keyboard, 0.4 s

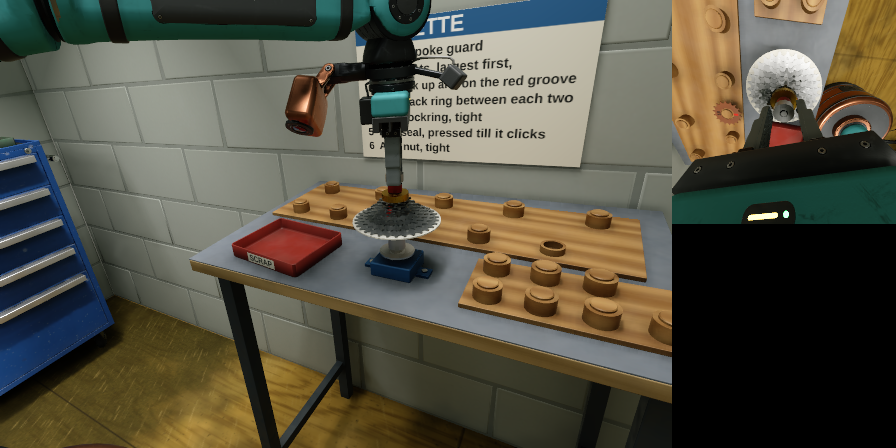R 72 180 569, 0 100 0, -20 0 -98, 34. Base. Camera 351, -4 41 91, 100 10 0

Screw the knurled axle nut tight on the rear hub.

> e40 x19
